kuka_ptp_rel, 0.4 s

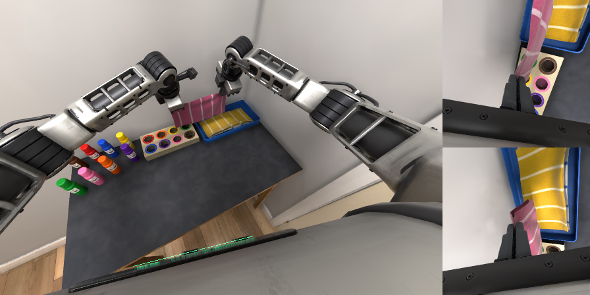R joints 63 22 -58 71 -132 75 -65, 634 -132 945, 45 12 -88, -86 -22 -47, 2. L joints 65 16 -67 80 39 -85 -21, 586 59 947, 47 2 -88, -86 -21 -47, 2. Torso joints 451. Base. Head -12 55. Camera 111 -15 1314, 56 -12 -82, -21 -98 0

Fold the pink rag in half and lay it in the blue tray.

R: PTP_REL {A1 0.89, A2 1.85, A3 1.35, A4 -6.33, A5 2.66, A6 -4.87, A7 -7.30}
R: GRIP(0.0)
L: PTP_REL {A1 1.95, A2 -8.11, A3 -0.56, A4 -11.44, A5 -1.54, A6 4.61, A7 -2.01}
L: GRIP(5.0)
